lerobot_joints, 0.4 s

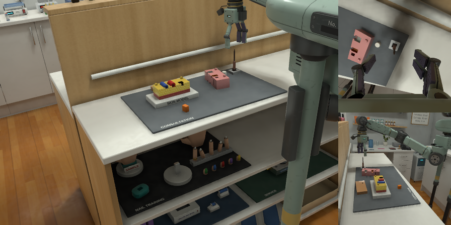R joints 39 110 -81 62 -76 107 -3, 831 -61 143, 0 0 -100, 50 -87 0, 93. Torso joints 578. Base. Camera -405 555 525, 87 -21 -45, -28 -96 -8
{"j1.pos": 38.8, "j2.pos": 110.3, "j3.pos": -81.4, "j4.pos": 61.6, "j5.pos": -75.6, "j6.pos": 106.9, "j7.pos": -3.4, "grip.pos": 77, "t1.pos": 578.1, "forward.pos": 0.0, "left.pos": 0.0, "turn_left.pos": 0.0}

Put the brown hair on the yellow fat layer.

{"j1.pos": 39.0, "j2.pos": 109.7, "j3.pos": -81.5, "j4.pos": 62.3, "j5.pos": -75.5, "j6.pos": 106.5, "j7.pos": -3.1, "grip.pos": 44, "t1.pos": 578.0, "forward.pos": 0.0, "left.pos": 0.1, "turn_left.pos": 0.0}
